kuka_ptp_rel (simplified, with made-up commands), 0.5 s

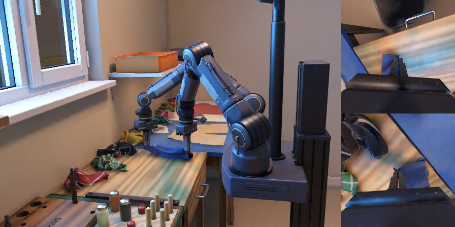R joints -1 52 4 74 -28 58 -121, 579 -182 826, 0 1 -100, -65 -76 0, 2. L joints -43 53 4 97 -23 47 43, 356 -111 834, 0 0 -100, 38 93 0, 2. Torso joints 468. Base. Camera 41 1355 1353, 25 -94 -23, -97 -25 -4

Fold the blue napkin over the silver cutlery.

R: PTP_REL {A1 -3.95, A2 0.77, A3 0.46, A4 -0.93, A5 0.20, A6 1.58, A7 3.78}
R: GRIP(5.6)
L: PTP_REL {A1 2.57, A2 -4.85, A3 -0.71, A4 5.78, A5 -0.64, A6 -1.55, A7 -2.07}
L: GRIP(0.4)
